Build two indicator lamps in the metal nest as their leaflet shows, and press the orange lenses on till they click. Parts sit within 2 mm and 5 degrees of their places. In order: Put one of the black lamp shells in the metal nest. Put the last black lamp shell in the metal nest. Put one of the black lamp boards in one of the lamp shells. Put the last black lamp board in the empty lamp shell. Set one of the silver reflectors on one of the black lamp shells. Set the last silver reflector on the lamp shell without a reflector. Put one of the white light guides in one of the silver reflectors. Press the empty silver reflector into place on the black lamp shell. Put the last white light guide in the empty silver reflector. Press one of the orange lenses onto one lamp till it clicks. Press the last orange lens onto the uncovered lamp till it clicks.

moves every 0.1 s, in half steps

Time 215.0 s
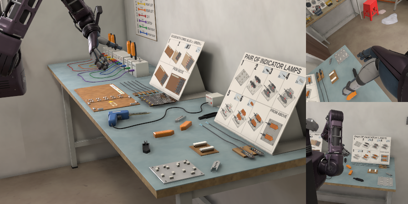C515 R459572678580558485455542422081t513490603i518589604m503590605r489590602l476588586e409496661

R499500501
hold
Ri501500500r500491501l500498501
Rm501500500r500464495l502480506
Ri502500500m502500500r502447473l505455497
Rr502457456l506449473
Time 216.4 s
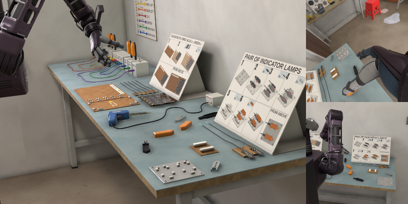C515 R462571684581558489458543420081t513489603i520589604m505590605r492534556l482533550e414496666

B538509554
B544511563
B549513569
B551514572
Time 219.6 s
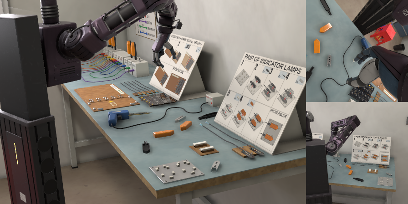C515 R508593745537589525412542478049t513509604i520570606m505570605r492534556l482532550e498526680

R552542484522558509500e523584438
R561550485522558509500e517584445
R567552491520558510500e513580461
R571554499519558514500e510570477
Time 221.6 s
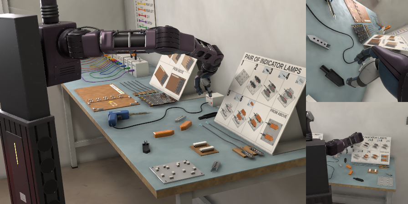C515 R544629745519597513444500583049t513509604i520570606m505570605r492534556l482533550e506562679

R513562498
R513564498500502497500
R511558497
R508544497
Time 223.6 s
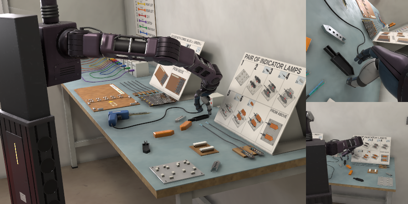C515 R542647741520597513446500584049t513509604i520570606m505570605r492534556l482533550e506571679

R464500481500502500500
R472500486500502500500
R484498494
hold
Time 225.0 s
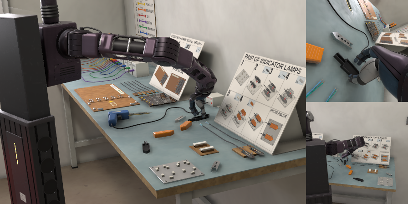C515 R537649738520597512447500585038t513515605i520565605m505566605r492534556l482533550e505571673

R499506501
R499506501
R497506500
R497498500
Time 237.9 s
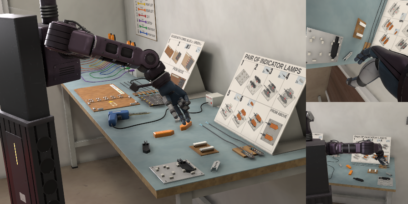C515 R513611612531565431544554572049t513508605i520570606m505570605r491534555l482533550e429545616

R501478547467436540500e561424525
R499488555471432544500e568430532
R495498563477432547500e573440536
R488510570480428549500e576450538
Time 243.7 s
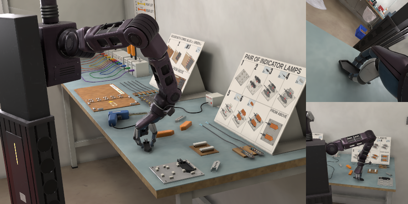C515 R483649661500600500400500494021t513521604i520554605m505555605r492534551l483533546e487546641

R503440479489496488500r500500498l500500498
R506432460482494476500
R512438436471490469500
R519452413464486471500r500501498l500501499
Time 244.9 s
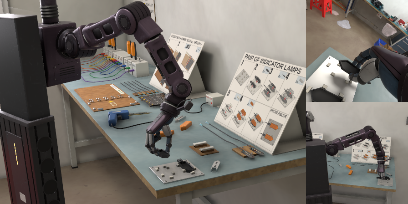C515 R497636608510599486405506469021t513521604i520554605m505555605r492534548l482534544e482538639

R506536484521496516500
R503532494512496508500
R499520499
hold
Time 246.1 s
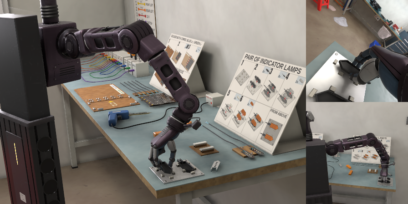C515 R498646604501600497405500470021t513521604i520554605m505555605r492534548l482534544e483551636

R499508504
R499510501
R499510501
R499508501
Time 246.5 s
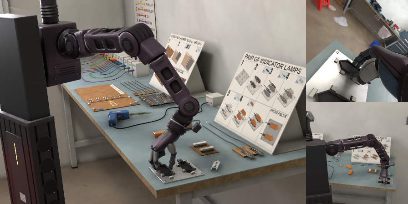C515 R498648604501600497405500470021t513521604i520554605m505555605r492534548l482534544e483553636

R500506503
hold
hold
R499500501
Rt502517496i499490497r500501499l500501499
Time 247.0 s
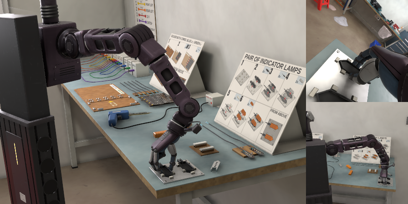C515 R498649604501600497405500470021t513521604i520554605m505555605r492534548l482534544e483554636

hold
hold
Rt502515496i499492497m499494498r500501500
R499498501t501506499i499497499m500497499
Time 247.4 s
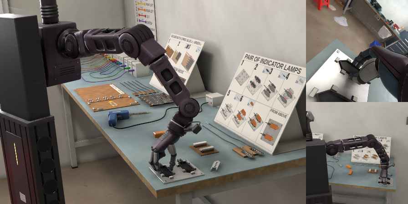C515 R498649604501600497405500470022t513521604i521554605m505555605r492536547l482535543e483554636

R499496501t500499500i500501500m500501500r500499500
R500494503t500497500i500503500m500503500r500499500
R499482504t500496500i500505500m500505500
R497470503t500488500i500515500m500513500r500500503l500498502
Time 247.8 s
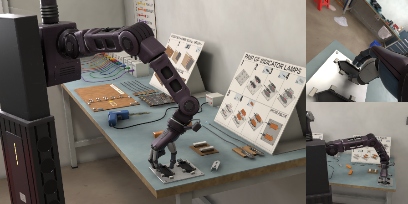C515 R498647604501600497405500470028t513518605i520557605m505558605r492535547l482535543e483552636

R499460501t500491500i500512500m500511500r500499503l500498505
R499458501t500495500r500499506l500499503
R499462501l501500502
R500472503l501500501
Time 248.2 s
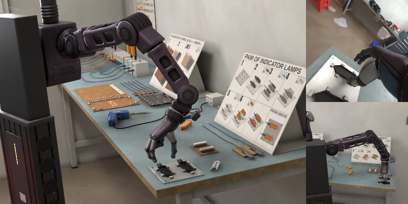C515 R498638604501600497405500470047t513510605i520569605m505569605r492534553l482533547e482545637

R500484503r500500502
Rl500500501
Rl500500501
Rr500500501l500500501
Rl500500501
Rt500498500i499503501m500496499l500500501
Rt500492500i497510501m499485491l500500501
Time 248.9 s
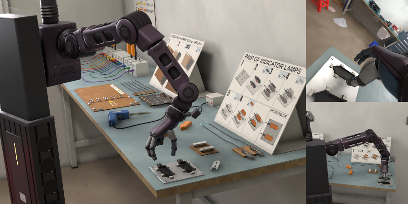C515 R498637604501600497405500470047t513509605i520570606m505568605r492534555l482533549e482543637

Rt500485500i495515500m499473477l500500501
Rt500483499i494515498m500473467
Rt500488498m501484468
Ri497504498
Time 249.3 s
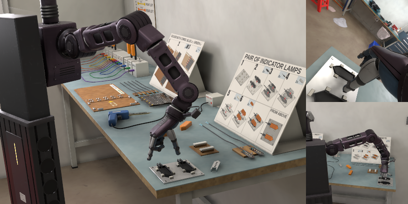C515 R498637604501600497405500470058t513492604i514587605m505537571r492534555l482533549e482543637

hold
hold
hold
R504486504499506499500t500506500i500495499
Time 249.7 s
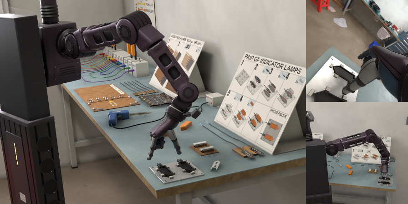C515 R498637604501600497405500470059t513490603i513585605m505536563r492534555l482533550e482543637

R512474508496514496500t500512497i500488491
R521472513491526489500t500515491i500488490
R527478518488538484500t500514487i501490487
R532484521486546477500t500511490i501490493
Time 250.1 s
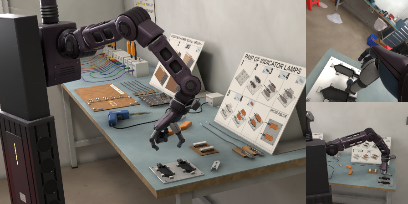C515 R502633606506599492401505484037t513505598i513572597m505536563r492534555l482533550e482540638

R538486523486550471500t500510495i501490497
R541490523488550468500t501510498i500495499
R542492525491550465500t500505499i500495500
R545494524497550465500i500496500
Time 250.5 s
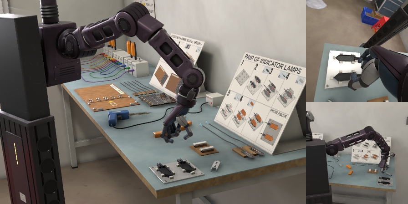C515 R512630611524594475408530524019t514518590i514562591m505536563r492534555l482533550e481537639

R547496526502548464500
R551498527508548464500t500501500
R551498527514548464500
R547498523519548466500t501502500i501496499m500500499r500500499
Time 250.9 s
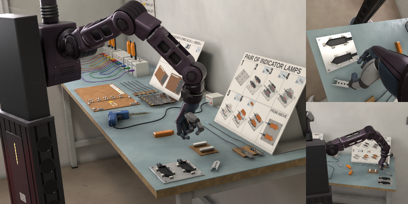C515 R524630616537587468434549557016t513519590i514559592m505536563r492534555l482533550e479536637

R539498519521548470500i500499500r499500500
R535500518525548474500t500503499i500497499
R534500519527548476500t500501500i500502500
R536500519528548477500
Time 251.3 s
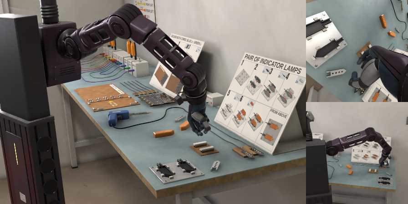C515 R532629619543585469470546584013t514521590i514556591m505536562r491533555l482533550e476538634

R539498519530548476500
R544500520530548476500
R547502523530548478500
R550504526532548483500
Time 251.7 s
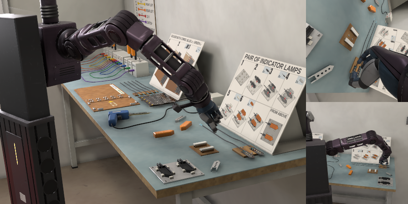C515 R542630624546584472511526596014t514521590i514558591m505536562r491533555l482533550e474543630

R547504523533548487500
R545506522535548494500
R542508519535548499500
R541510518534548507500
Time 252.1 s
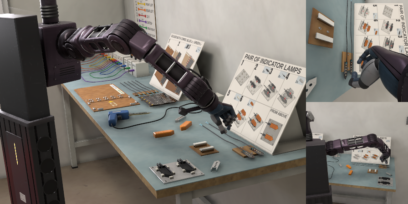C515 R552632628540589478547500588014t514521590i515558591m505536562r491533555l482533550e476550630

R536512516535548512500
R533514514532548518500
R532516512528548522500
R529520513524546524500
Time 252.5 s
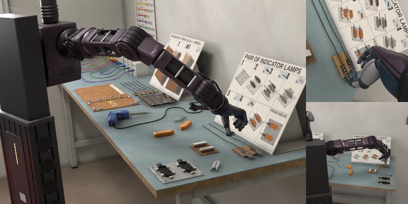C515 R559635631522597490576490564014t514521590i514558591m505536562r491533555l482533550e481556634

R525524511521544524500
R517526508517538523500
R512526505511532518500
R507526504506526511500
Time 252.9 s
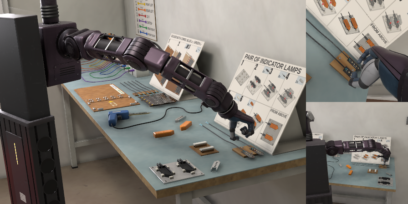C515 R563641633503600499592498539014t514521590i514558591m505536562r491533555l482533550e485565637

R504522504503518505500
R499514504503510503500
hold
hold
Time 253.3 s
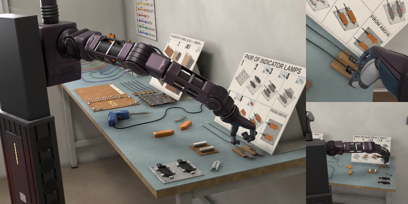C515 R564645633500600501595500531014t514521590i514558591m505536562r491533555l482533550e486569638

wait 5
R496498502
hold
hold
hold
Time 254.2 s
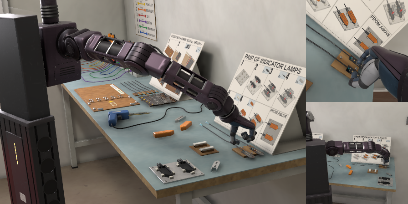C515 R563645633500600501595500531014t514521590i514558591m505536562r491533555l482533550e485568638

R500502503
R499506504497498500500
R500508506
R500508506
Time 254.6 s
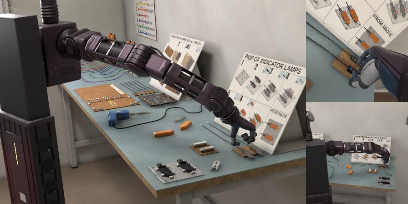C515 R564646634500600500595500532014t514521590i514558591m505536562r491533555l482533550e486570639

R500508506499498499500
R499510504
R497510503
R499510501
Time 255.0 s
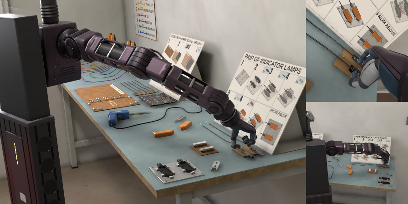C515 R564649634500600499594500533014t514521590i514558591m505536562r491533555l482533550e486572639

R499510501
R497510503
R496508502
R497506500
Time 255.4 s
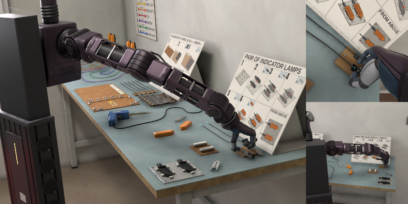C515 R564651634500600499594500533014t514521590i514558591m505536562r491533555l482533550e486575640

R499506501
R497506503
R497504503
R499502501
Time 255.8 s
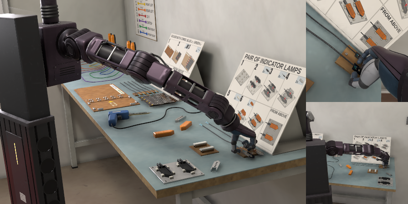C515 R564652634500600499594500533014t514521590i514558591m505536562r491533555l482533550e486576641

R499502501
R497504503
hold
R497498503i499500501
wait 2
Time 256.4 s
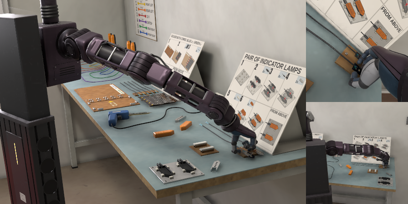C515 R564653634501600499594500533014t514521590i514558591m505536562r491533555l482533550e487577641

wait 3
R496500502
Ri499501501
hold
hold
Rt501505500i501495500
hold
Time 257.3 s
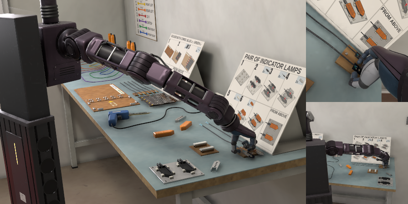C515 R564653634501600499594500533013t514522590i514558592m505536562r491533555l482533550e487577641

Ri501495500
Rt500502500i500495500
Rt500497500i500499500
Rt500501499i501496499r500500499
Rm500500498r500501498l501500499
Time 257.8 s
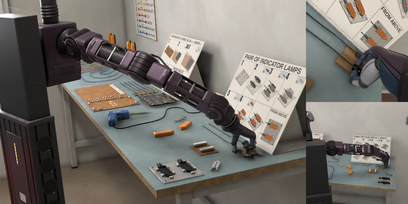C515 R564653634500600499594500533008t515524590i515553591m505536562r491533555l482533550e487577641

Rt500504499i500496499l501501498
R497498503m500500498r500501498
hold
Ri501495498m500501499l500500499
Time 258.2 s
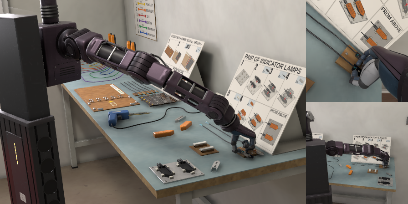C515 R564653634500600499594500533008t515524591i515552591m505536560r491535553l482534548e487577641

R497494503t500505498i501494498m500501499r500500499
R496486502t500506498m500500498l500500499
R493474502t500507497i501493497r500500498
R486462504t501508496i502492496l500500499
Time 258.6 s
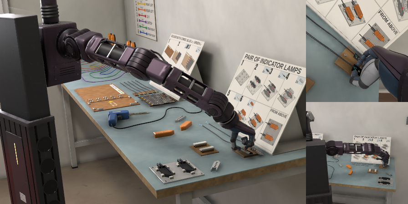C515 R564650634500600499594500533008t514524591i515552592m505537558r491534552l482534547e486573639

R474452509
R457450512t501510496i501491496m500501499r500501499l500500499
R439452515i501490495m500501498r500501499
R420458514t501511495r500501498l501501499
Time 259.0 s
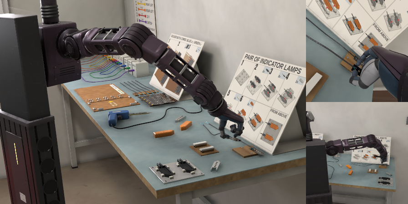C515 R555640636501600499595500533008t515524591i515552592m505537556r491535550l482534546e483554635

R409464515t501512495i502489494
R403474515
R399482514t501513494i502488493m500500499r500500499l500500499
R399488514
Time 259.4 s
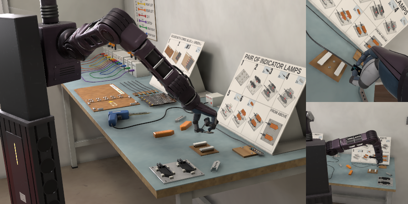C515 R534634638501600499595499532008t515524591i515552592m505537555r492535549l482535545e468540628

R399492514503498503500t501514493i503486492m500500498r500500499l500500499
R400496510
R401498506
R398500500
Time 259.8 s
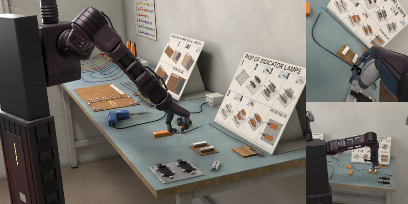C515 R509633640500600500595500532008t515524591i515552592m505537553r492535548l482535544e450537621

R400500491t501515492r500501499l500501499
R405500480
R421500459503498503500
R444500434507498504500e448502499
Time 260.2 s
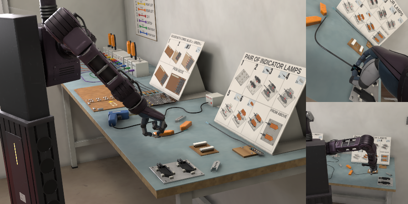C515 R490633633500600502594500533008t515524591i515552592m505537553r492536547l482536543e431537618

R477504418512498505500
R507512415513498506500
R526518426513500506500
R534526441512500505500
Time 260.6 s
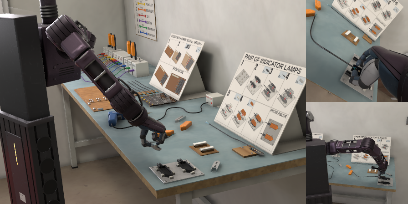C515 R492636615496599512594500534008t515524591i515552592m505537553r492536547l482536543e431542617

R529530456507500504500
R522532469504500501500
R515532484501500501500
R507528493
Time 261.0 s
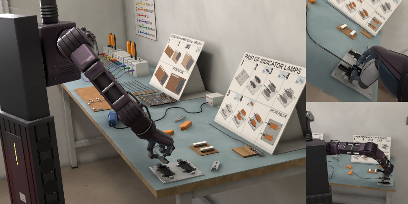C515 R496643609494599516594500534008t515524591i515552592m505537553r492536547l482536543e439551615

R504520498500500500500
R501508501
hold
hold
hold
